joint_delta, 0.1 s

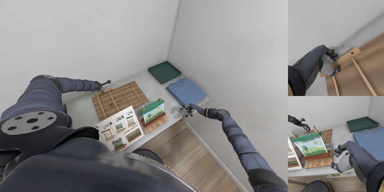R joints 28 33 -39 69 104 -60 -24, 499 -123 944, -44 62 -64, 82 58 0, 25, tips 16 27 124, 23 68 126, 7 67 125, -10 40 66, -22 39 60. L joints 54 61 -105 61 37 -32 102, 491 605 854, 0 -1 -100, -60 -80 1, 19, tips 15 -29 124, 24 -63 125, 6 -63 125, -10 -42 56, -22 -41 51. Torso joints 886. Base. Head 22 55. Camera 117 28 1587, 53 21 -82, 38 -93 0

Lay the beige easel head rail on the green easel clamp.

R500500500500500500500499t500500500i500500500m500500500r500500500l500500500 L544549514621516416480485t502484496i499507498m500508497r500500500l501501500 B500500500 E499500
